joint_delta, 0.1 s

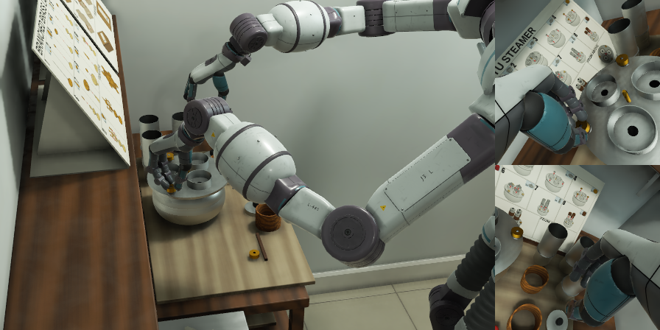R joints 72 51 -61 98 48 -67 42, 781 -268 205, -1 0 -100, 100 6 -1, 32, tips 21 31 153, 34 84 155, 9 84 154. L joints 60 22 -43 87 33 -75 20, 818 61 164, 0 2 -100, -94 34 0, 9, tips 22 -43 153, 34 -74 155, 9 -70 152. Torso joints 540. Base. Camera 452 1608 1174, 10 -85 -52, -99 -12 1

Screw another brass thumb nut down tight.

R502500501500501499500500t500500500i500500500m500500500 L527519497439709551206501t500500500i499502500m501495504 B500500500
